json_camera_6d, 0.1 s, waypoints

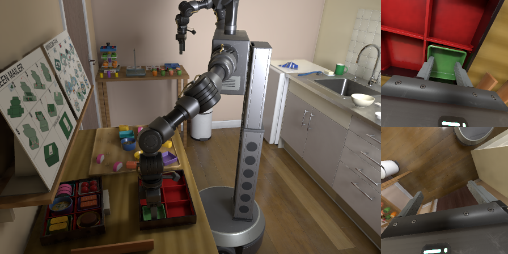R -58 -533 2039, -2 90 43, -11 43 -90, 110. L -131 305 1034, -2 90 43, 18 43 -88, 50. Base. Camera 753, 2 -90 -43
{"right": {"position": [-0.058, -0.533, 2.039], "rotation": [0.993, 0.066, -0.095, -0.114, 0.428, -0.896], "gripper": 0.110}, "left": {"position": [-0.131, 0.305, 1.034], "rotation": [0.983, -0.064, 0.173, 0.184, 0.429, -0.884], "gripper": 0.050}, "base": [0.000, 0.000, 0.000]}

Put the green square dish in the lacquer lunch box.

{"right": {"position": [-0.059, -0.533, 2.039], "rotation": [0.993, 0.066, -0.095, -0.114, 0.429, -0.896], "gripper": 0.110}, "left": {"position": [-0.131, 0.306, 1.033], "rotation": [0.986, -0.058, 0.159, 0.168, 0.431, -0.887], "gripper": 0.043}, "base": [0.000, 0.000, -0.001]}
